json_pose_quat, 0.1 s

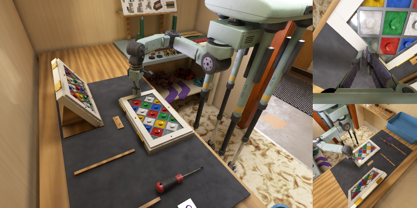R 586 -183 68, 0 1 -100, 69 73 1, 7. Base. Camera 887 592 622, -38 -69 -61, -89 46 3
{"arm": {"position": [0.586, -0.183, 0.068], "rotation": [0.001, 0.369, 0.929, 0.003], "gripper": 0.007}, "base": [0.000, 0.000, 0.000]}

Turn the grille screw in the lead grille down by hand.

{"arm": {"position": [0.583, -0.185, 0.067], "rotation": [-0.002, 0.591, 0.807, 0.001], "gripper": 0.000}}
